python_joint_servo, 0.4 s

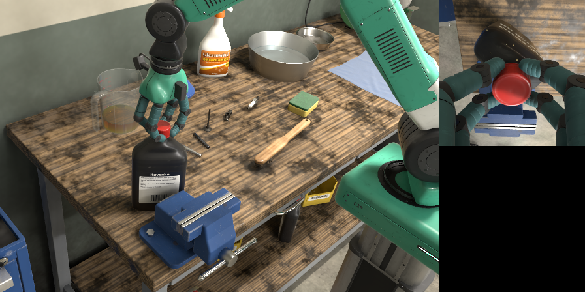R joints 54 35 93 -1 52 123, 360 -418 213, 1 -2 -100, -100 -6 0, 13, tips 20 -14 144, 18 15 144, -18 15 143, -18 -14 144. Torso joints 928. Camera 879 199 804, -60 -52 -61, -72 69 12
arm.servo_j([0.943, 0.604, 1.622, -0.010, 0.899, 2.142])
arm.gripper.move(0.013)
arm.move_thumb(0.020, -0.014, 0.144)
arm.move_index(0.018, 0.015, 0.144)
arm.move_middle(-0.018, 0.015, 0.143)
arm.move_ring(-0.018, -0.014, 0.144)
torso.move(0.928)

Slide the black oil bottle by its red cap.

arm.servo_j([0.945, 0.624, 1.625, 0.000, 0.893, 2.146])
arm.gripper.move(0.000)
arm.move_thumb(0.020, -0.007, 0.142)
arm.move_index(0.018, 0.004, 0.141)
arm.move_middle(-0.018, 0.004, 0.140)
arm.move_ring(-0.018, -0.003, 0.141)
torso.move(0.926)
